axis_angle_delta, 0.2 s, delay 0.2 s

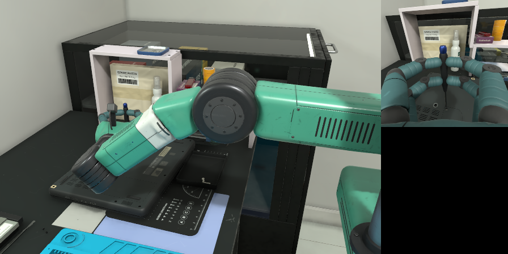R 289 695 915, 98 20 0, 20 -98 0, 5, tips 18 -11 130, 18 10 130, -18 10 130, -18 -11 130. Camera -444 314 1280, 87 24 -44, 27 -96 0

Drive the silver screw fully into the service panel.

position: -0.1 0.2 0.4; rotation: 0.00 -0.01 1.00 23.5; gripper: 0.0; thumb: 0.0 0.9 -0.5; index: 0.0 -2.0 -1.7; middle: 0.0 -2.0 -1.6; ring: 0.0 1.9 -1.2
